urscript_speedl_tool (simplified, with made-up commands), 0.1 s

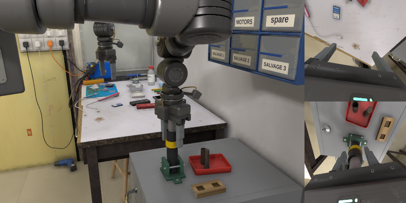R 51 341 712, 0 100 0, 61 0 -80, 54. L -213 222 1170, 0 100 0, 55 0 -83, 110. Base. Camera 460, -1 29 96, 100 3 0

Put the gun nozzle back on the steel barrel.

right: speedl(in_tool([-0.003, -0.002, -0.019, 0.00, 0.00, 0.00]), a=5)
right: rq_move(130)
left: speedl(in_tool([0.000, 0.000, 0.000, 0.00, 0.00, 0.00]), a=5)
left: rq_move(0)
set_base([0.000, 0.000, 0.00])
